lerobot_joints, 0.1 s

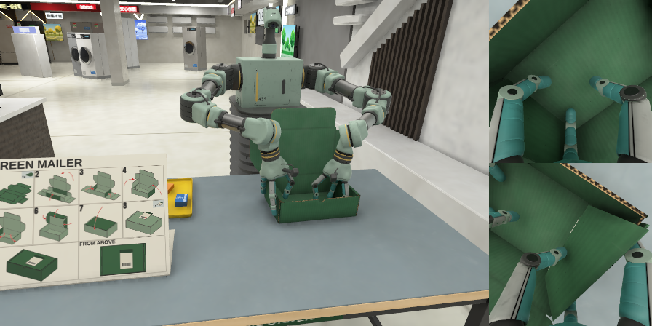R joints 81 26 -92 79 -111 84 -63, 566 -88 49, 0 26 -96, 0 -96 -26, 103, tips 0 -15 147, 70 42 147, -71 42 147. L joints 82 23 -98 75 -110 83 -70, 567 86 22, -2 -19 -98, -13 -97 19, 68, tips 0 42 146, 37 -21 147, -37 -21 146. Torso joints 325. Base. Camera 1437 -387 553, -90 18 -39, 19 98 2
{"right_j1.pos": 81.3, "right_j2.pos": 26.4, "right_j3.pos": -92.2, "right_j4.pos": 79.1, "right_j5.pos": -111.2, "right_j6.pos": 83.6, "right_j7.pos": -63.2, "right_grip.pos": 73, "right_thumb_x.pos": 0.0, "right_thumb_y.pos": -15.2, "right_thumb_z.pos": 147.1, "right_index_x.pos": 70.0, "right_index_y.pos": 41.8, "right_index_z.pos": 146.6, "right_middle_x.pos": -70.8, "right_middle_y.pos": 41.6, "right_middle_z.pos": 146.6, "left_j1.pos": 81.9, "left_j2.pos": 22.6, "left_j3.pos": -97.7, "left_j4.pos": 74.9, "left_j5.pos": -110.3, "left_j6.pos": 82.7, "left_j7.pos": -70.2, "left_grip.pos": 48, "left_thumb_x.pos": 0.0, "left_thumb_y.pos": 42.0, "left_thumb_z.pos": 146.5, "left_index_x.pos": 36.9, "left_index_y.pos": -20.8, "left_index_z.pos": 146.6, "left_middle_x.pos": -36.6, "left_middle_y.pos": -20.6, "left_middle_z.pos": 146.4, "t1.pos": 325.2, "forward.pos": 0.0, "left.pos": 0.0, "turn_left.pos": 0.0}

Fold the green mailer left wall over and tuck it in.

{"right_j1.pos": 82.3, "right_j2.pos": 24.6, "right_j3.pos": -94.1, "right_j4.pos": 78.0, "right_j5.pos": -112.8, "right_j6.pos": 85.1, "right_j7.pos": -62.4, "right_grip.pos": 77, "right_thumb_x.pos": 0.0, "right_thumb_y.pos": -23.2, "right_thumb_z.pos": 151.1, "right_index_x.pos": 70.1, "right_index_y.pos": 40.2, "right_index_z.pos": 147.1, "right_middle_x.pos": -71.0, "right_middle_y.pos": 41.3, "right_middle_z.pos": 146.8, "left_j1.pos": 79.9, "left_j2.pos": 22.7, "left_j3.pos": -97.3, "left_j4.pos": 73.8, "left_j5.pos": -110.0, "left_j6.pos": 81.0, "left_j7.pos": -71.0, "left_grip.pos": 55, "left_thumb_x.pos": 0.0, "left_thumb_y.pos": 42.1, "left_thumb_z.pos": 146.4, "left_index_x.pos": 47.7, "left_index_y.pos": -28.2, "left_index_z.pos": 148.6, "left_middle_x.pos": -37.8, "left_middle_y.pos": -20.8, "left_middle_z.pos": 148.5, "t1.pos": 324.7, "forward.pos": 0.0, "left.pos": 0.0, "turn_left.pos": 0.0}
